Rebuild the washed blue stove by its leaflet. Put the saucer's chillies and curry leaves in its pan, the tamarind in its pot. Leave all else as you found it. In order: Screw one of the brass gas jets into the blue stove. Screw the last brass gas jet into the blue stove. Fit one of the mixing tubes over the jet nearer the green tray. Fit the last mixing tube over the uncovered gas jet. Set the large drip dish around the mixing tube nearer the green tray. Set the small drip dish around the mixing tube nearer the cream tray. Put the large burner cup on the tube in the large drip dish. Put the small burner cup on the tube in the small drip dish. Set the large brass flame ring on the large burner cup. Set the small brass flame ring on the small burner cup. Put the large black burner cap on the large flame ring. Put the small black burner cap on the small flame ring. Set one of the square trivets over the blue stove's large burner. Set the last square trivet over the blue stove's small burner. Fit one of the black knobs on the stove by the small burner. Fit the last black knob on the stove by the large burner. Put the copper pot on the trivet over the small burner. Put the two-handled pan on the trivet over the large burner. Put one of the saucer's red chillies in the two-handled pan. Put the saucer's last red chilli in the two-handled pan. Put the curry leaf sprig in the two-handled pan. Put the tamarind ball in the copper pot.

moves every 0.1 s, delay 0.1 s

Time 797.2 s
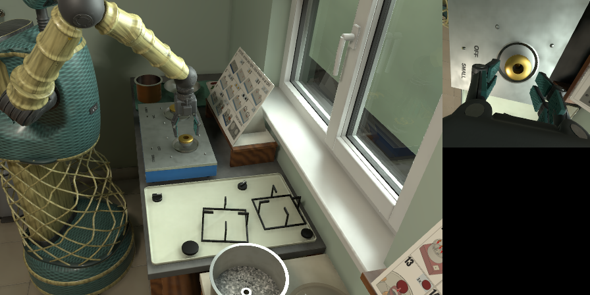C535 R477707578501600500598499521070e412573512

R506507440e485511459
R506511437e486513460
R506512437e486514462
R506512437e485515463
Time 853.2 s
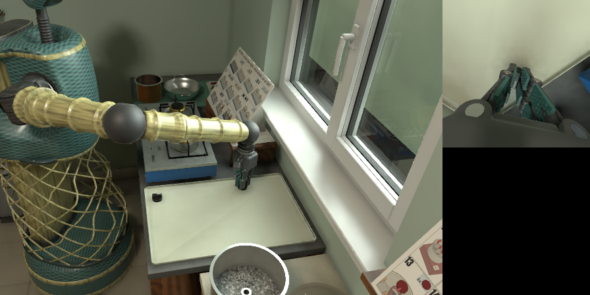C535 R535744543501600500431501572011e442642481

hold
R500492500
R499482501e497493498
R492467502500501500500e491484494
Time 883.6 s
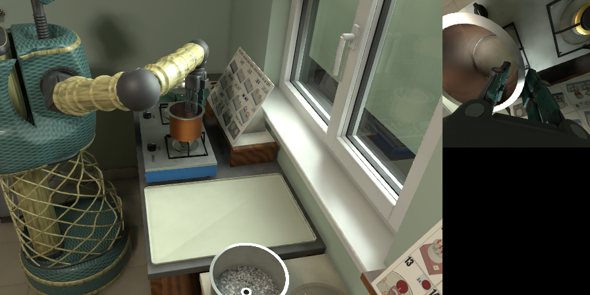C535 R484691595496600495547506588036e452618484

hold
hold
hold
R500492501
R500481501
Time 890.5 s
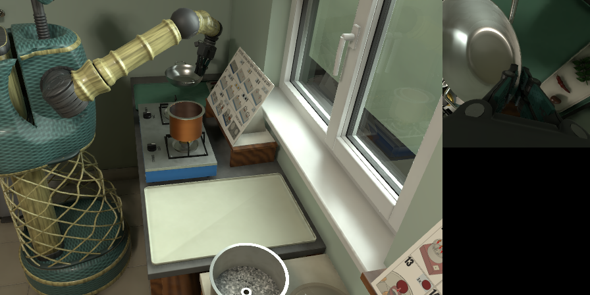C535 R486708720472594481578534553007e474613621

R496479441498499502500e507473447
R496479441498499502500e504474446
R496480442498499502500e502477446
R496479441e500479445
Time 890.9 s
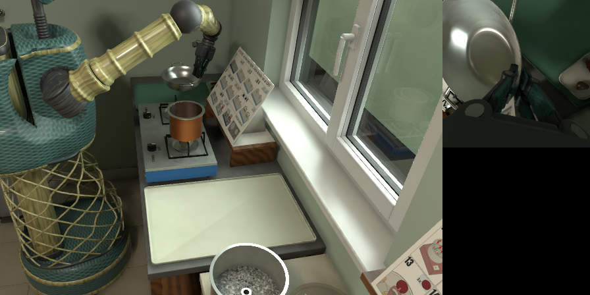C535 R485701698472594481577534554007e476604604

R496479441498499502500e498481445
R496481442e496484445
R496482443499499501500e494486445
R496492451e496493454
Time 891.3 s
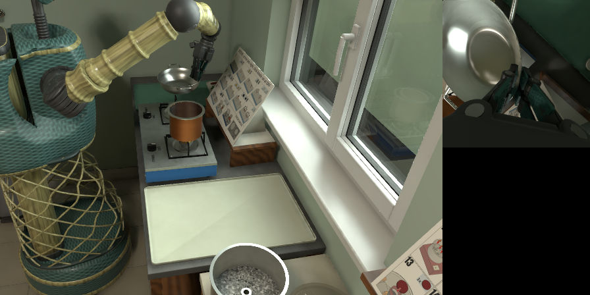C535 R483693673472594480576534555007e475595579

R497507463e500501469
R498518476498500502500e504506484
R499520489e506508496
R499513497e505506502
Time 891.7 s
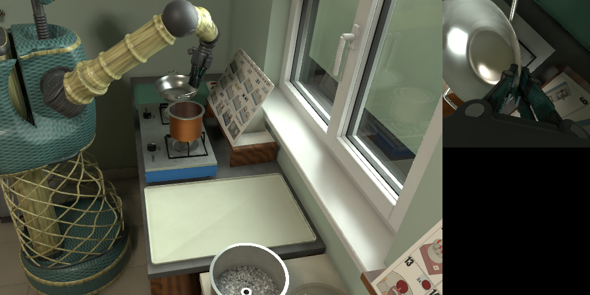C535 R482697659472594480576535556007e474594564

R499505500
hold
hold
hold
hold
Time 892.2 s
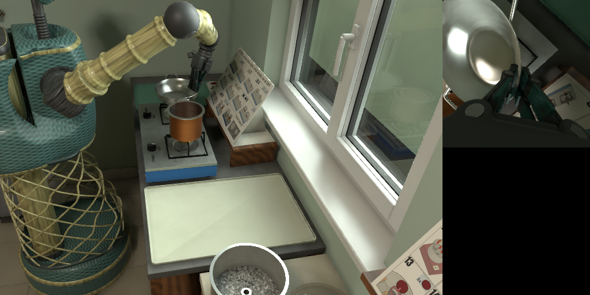C535 R482700659472594480576535555007e475595564

R500500502498500501500
R499501503
R499502505498500500500
R499502505498500499500
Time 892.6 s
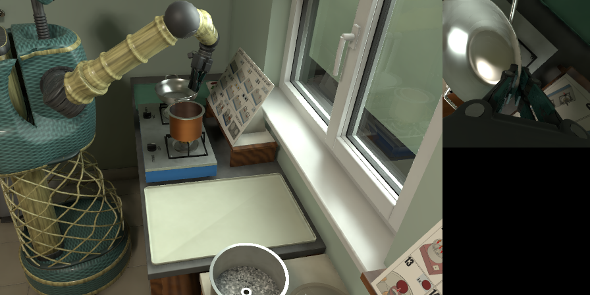C535 R482700660472594478576535555007e475595566

R499501504
R498502504498500500500
R499503502
R499504501498500501500
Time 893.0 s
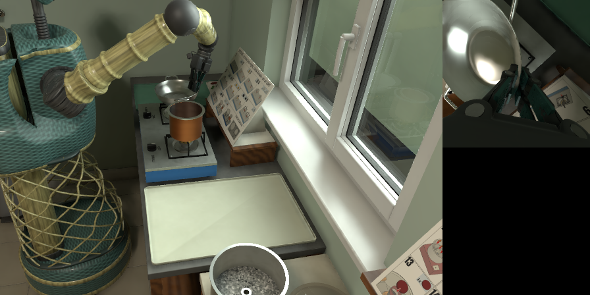C535 R481702661474594477576534554007e475594569

R499504500
R500504500
R500504500
R500505500e502503500
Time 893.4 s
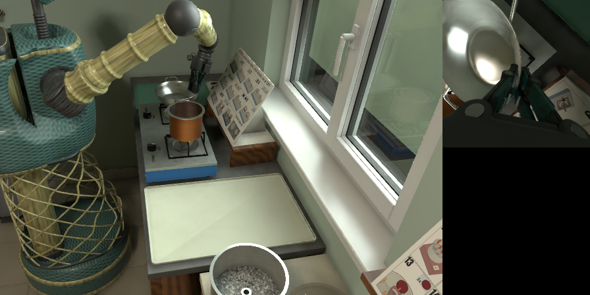C535 R481703661473593476576536554007e475595570

R499498500e498497500
hold
hold
hold
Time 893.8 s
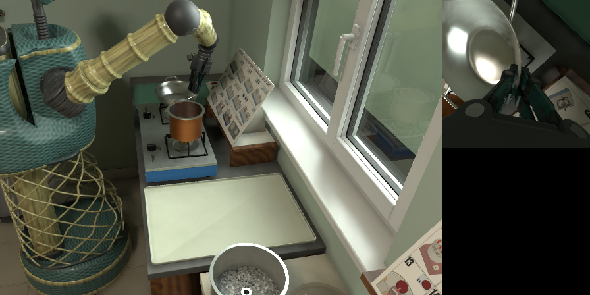C535 R481703661474594476576535554007e475595570

hold
hold
R499500500500500499523
hold
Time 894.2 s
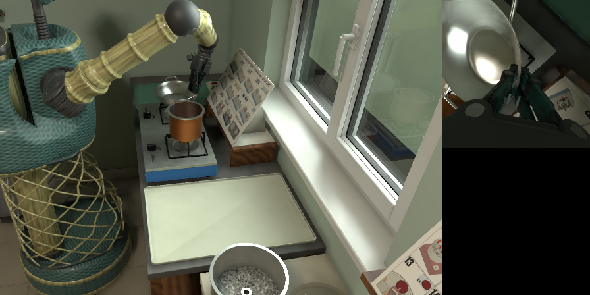C535 R481703661474594476576535554007e475595570

hold
hold
hold
hold
R502492502
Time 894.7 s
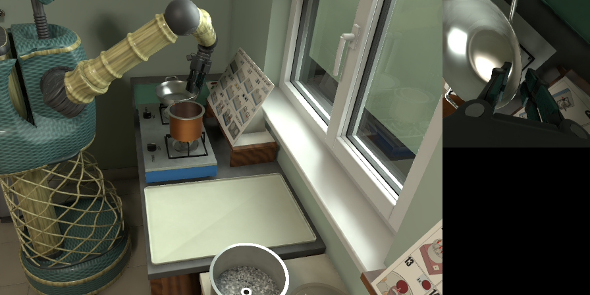C535 R481703661474594476577535554030e475595570

R504484505
R508470509500499500500e494492501
R512459514501498500500e493491503
R518460523502496500500e496495511
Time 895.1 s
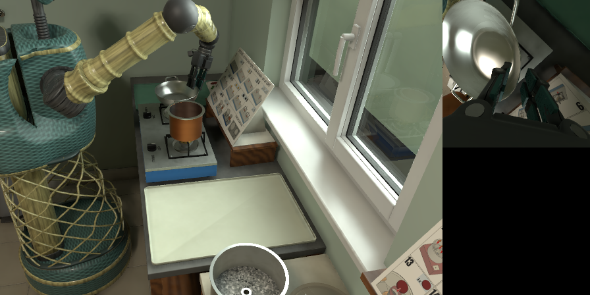C535 R484694664474594476576535555030e473591571

R522471533504492499540e500501521
R524494543507486498540e507512529
R524513549509482498540e512521534
R523526549509481498540e515527535
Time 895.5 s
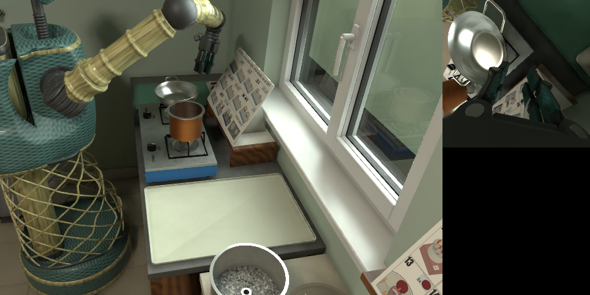C535 R493686679479596480567529568061e475596582

R522532548509481497540e514529535
R521534548509481496500e512530534
R521534548509481495500e510531534
R521534548509480495500e509531534
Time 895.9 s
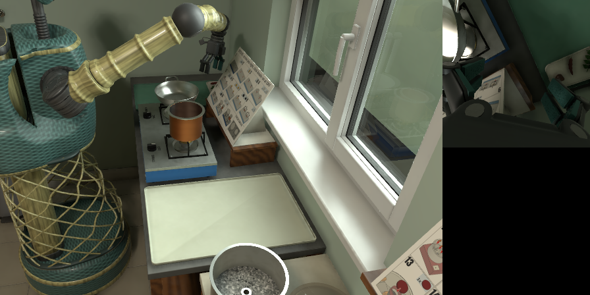C535 R503698699487598487546517587112e480608598

R521535548508480494500e507532535
R521534548508481494500e505533535
R521533548507482494500e502534536
R521529545505487495500e499533538
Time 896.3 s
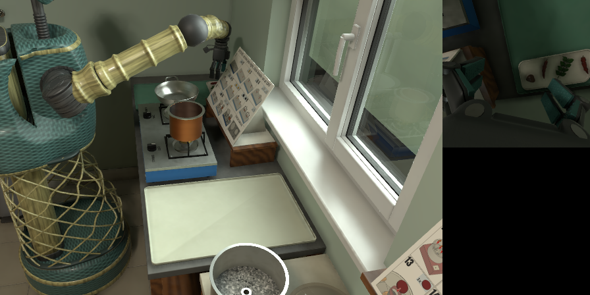C535 R511711717494600495523506597112e482619610

R520525542504491496500e497533538
R515517532e495524530
R509510520501498499500
R504504509501499499500
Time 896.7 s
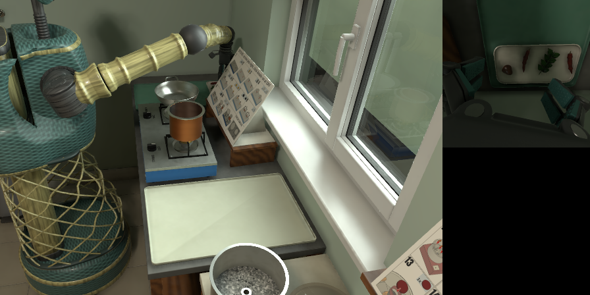C535 R519721735499600499509501600112e480634627

hold
hold
hold
R500494500
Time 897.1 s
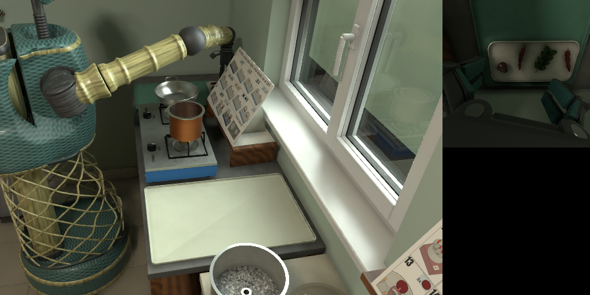C535 R520722737500600500508500600112e480634627

R500488500
R497487501500499500500
R494493502500497500460
R491509504500496500460
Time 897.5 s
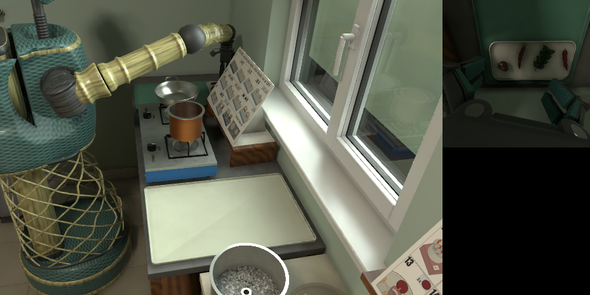C535 R519718737500600500508500600112e480632627

R489524505500495500460e502511503
R491534504500496500460e503517504
R494535503500497500484e503518504
R497527501
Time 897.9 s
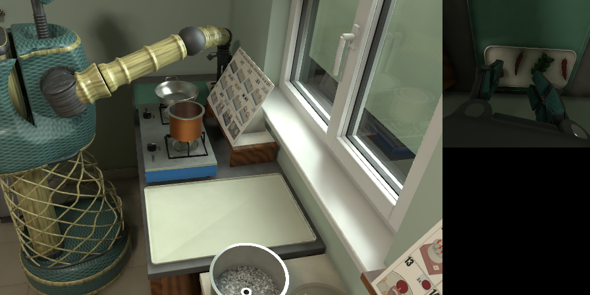C535 R516726738500600500502500600060e480636629

R498517500
R500508500
hold
R500500500
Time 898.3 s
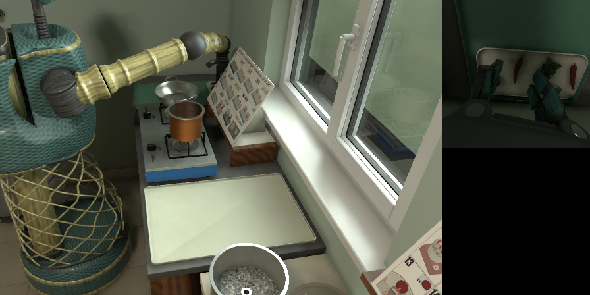C535 R515735739500600500500500600060e481640630

hold
hold
hold
R500507500500500500470
R499513500
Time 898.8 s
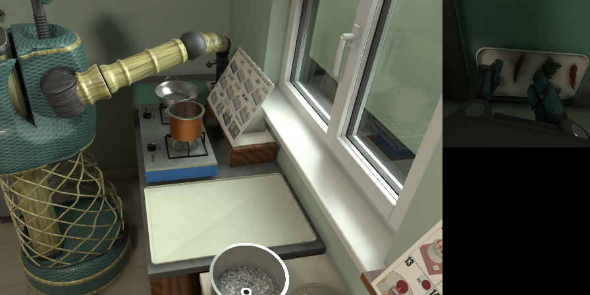C535 R515735739500600500500500600060e481640630

R499517501
R500516501
R500515500e502510500
R499513499e503510499
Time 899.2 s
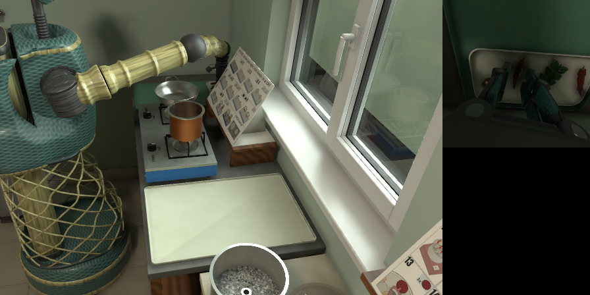C535 R515742739500600500500500600030e481643631

R500508500
hold
hold
R499500499500500500481
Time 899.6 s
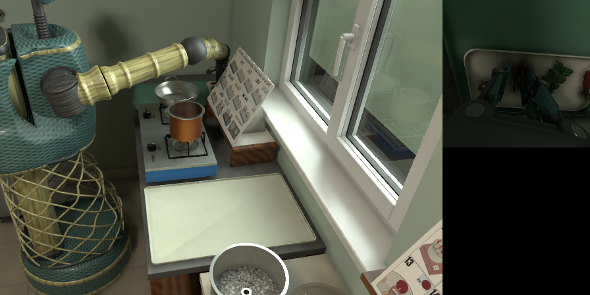C535 R515745739500600500500500600030e481646631

hold
R500500500
hold
hold
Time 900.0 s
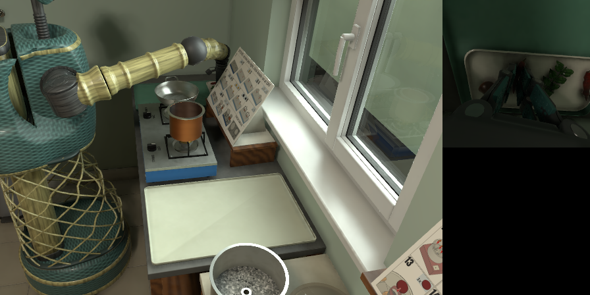C535 R515745739500600500500500600013e481646631

hold
R500491500
R499481499
R496465494
R492455486e501467479
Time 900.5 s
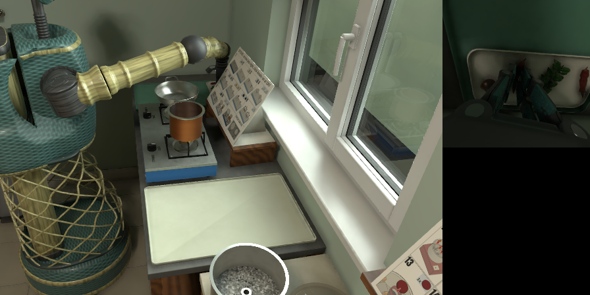C535 R514740738500600500500500600013e481640629

R487451475e503460467
R482455465500500500500e504458459
R479457459e503458454
R477459457e500460452
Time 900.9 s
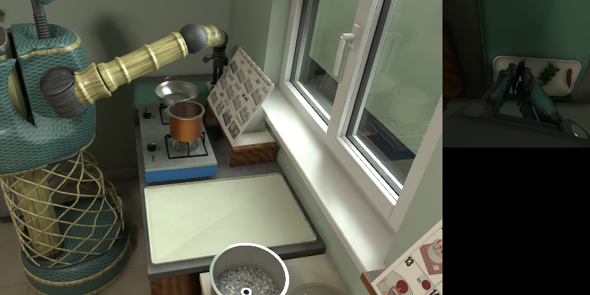C535 R508720727501600500500500600013e482622613

R476462456e498464452
R476464454e497466451
R475466452e495469450
R473469450e493471449
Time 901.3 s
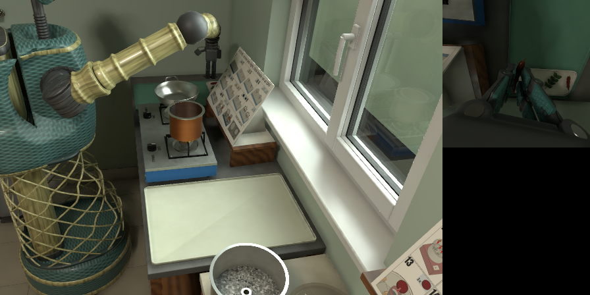C535 R500706710501600501500499600013e482611597

R472474449e492476448
R472478448e492479447
R472482447e491483447
R472484446e489485447
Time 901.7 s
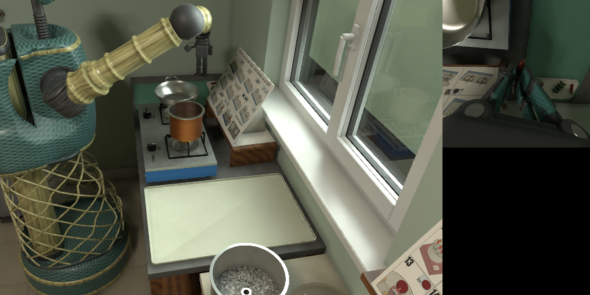C535 R488695688501600501500499600013e478599575

R471487445e488489445
R471489445e487492446
R471491445e486495445
R472494447e486499447
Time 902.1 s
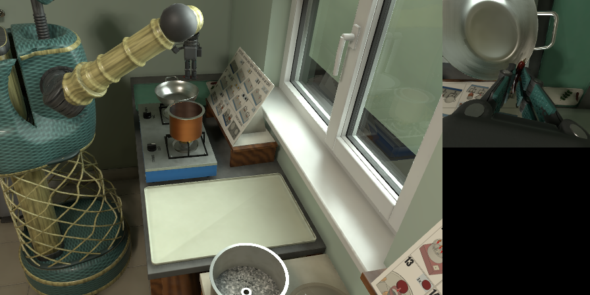C535 R474688662501600501500499600013e471593545

R474505452e489504454
R479517461e494508466
R486528473e501511480
R492531485e505511493
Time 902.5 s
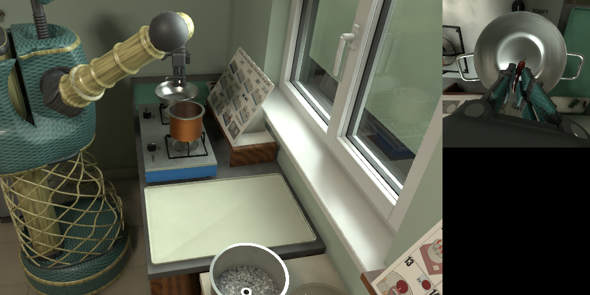C535 R465691645500600501500499600013e468595531

R495529492e507509501
R498521497e506507504
R499511499
R500504500
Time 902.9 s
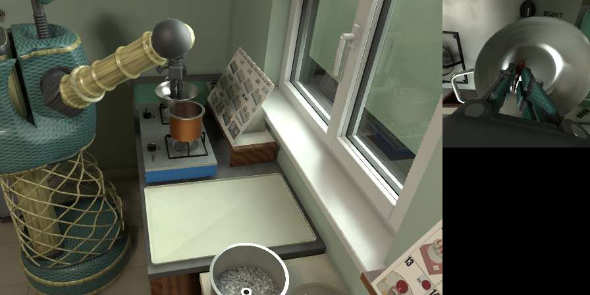C535 R463702641500600500500500600013e470599530

hold
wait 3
R499500501
R499502502
R500503503
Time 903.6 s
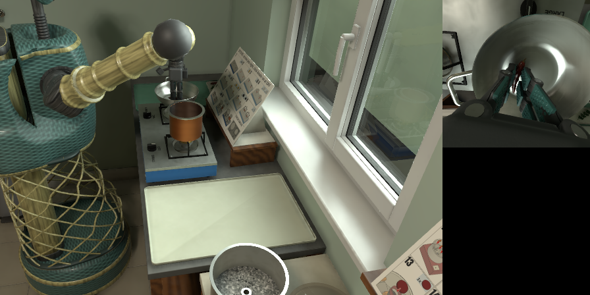C535 R463703641500600500500500600013e471599530

R501504503
R500504503
R500504502
R500504502
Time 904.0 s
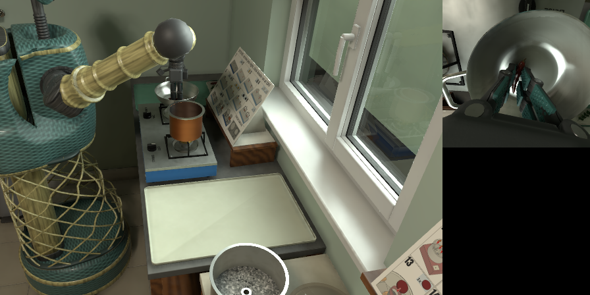C535 R463705642500600500500500600013e471599532

R500504503
R500504503
R500504503
R500504502
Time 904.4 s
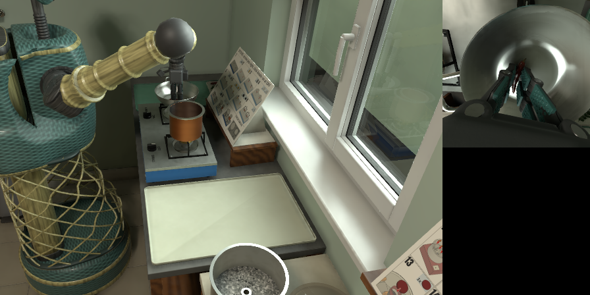C535 R463707643500600500500500600013e472599534

R500504502
R500503502
hold
hold
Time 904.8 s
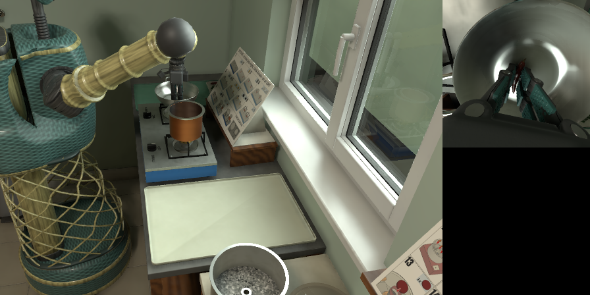C535 R463708644500600500500500600013e473600535

hold
R500500500500500500507
hold
hold
hold
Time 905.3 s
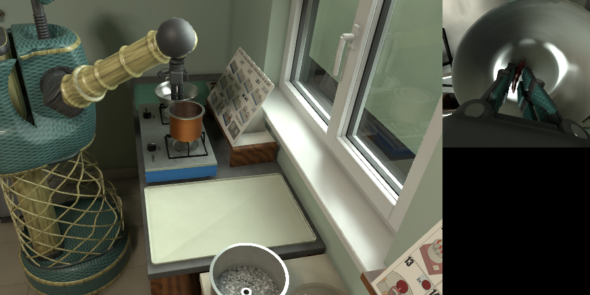C535 R463708644500600500500500600021e473600535

hold
hold
R499493500e499500497
R500486499500499500500e497499493
R502485493500495500500e495501486
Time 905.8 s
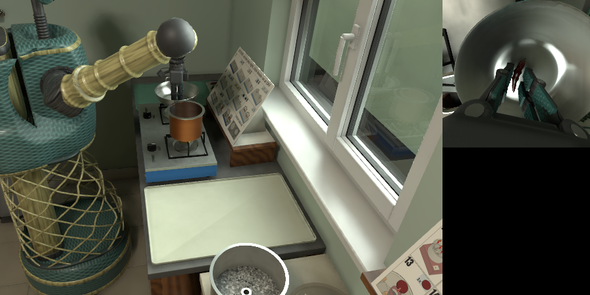C535 R463707643500600500500500600020e473600535

R504487486500491500500e495505479
R505491481500488500500e495508474
R505494480500488500500e496510475
R504496484500491500500e496509480
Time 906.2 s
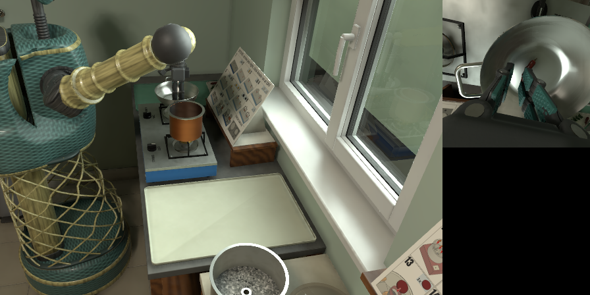C535 R465702637500600500486500599020e471601526

R503497489499495499500e497505487
R501499493
R500500494500499500500
R501500494
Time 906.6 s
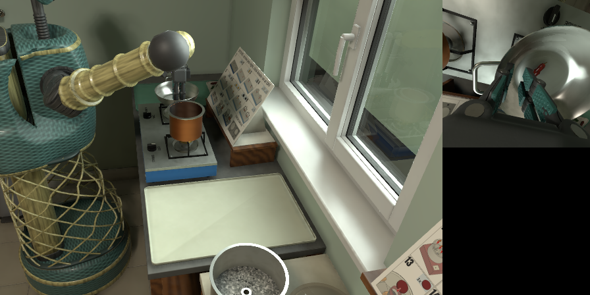C535 R466701633500600500479500598020e469604519

R501500493
R501501494
R500501495
hold
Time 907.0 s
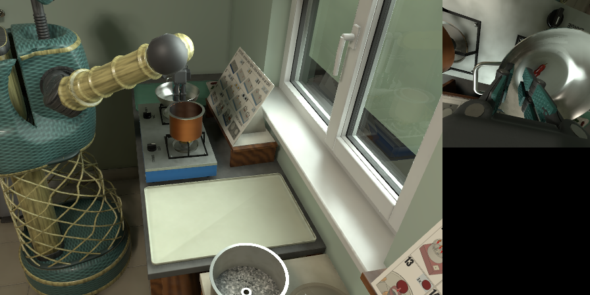C535 R466701630500600500479500598020e468605516

R500500499
hold
R500500500
R500499500
R499493503
R498484508
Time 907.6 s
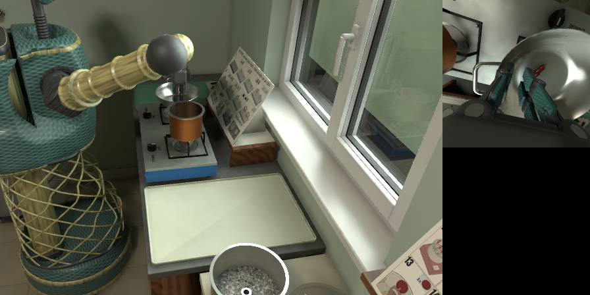C535 R467701629500600500479500598020e468605515

R497471518e497485514
R498462528e498481522
R502465540500499501500e502480534
R507475549501497501539e507483544
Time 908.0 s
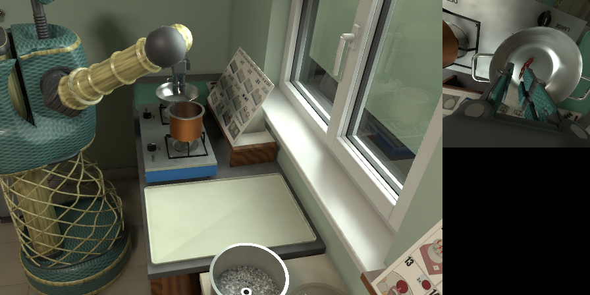C535 R466690636500600500479500598020e467600521

R513493555502497501500e513491551
R517506558503496501500e517500554
R518515558503496501500e519507554
R519518556503496501500e518511552
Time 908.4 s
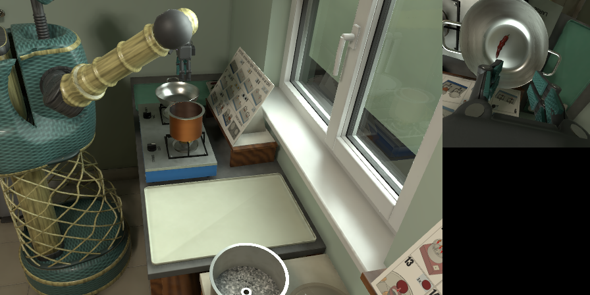C535 R471684659498600502475498597059e472595542

R520520556503496501500e518514552
R520520556503496501500e516516551
R520520556504496501500e514518550
R519520556504496500500e512520549
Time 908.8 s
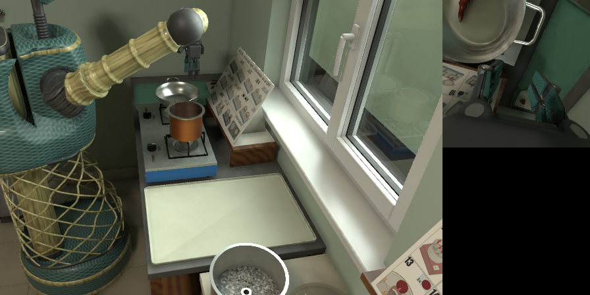C535 R480693686496600505468494595059e480602570

R519519555503496500500e510522549
R519519555503496500500e508524548
R520520556504496501500e506526548
R521520556504496500500e504527548
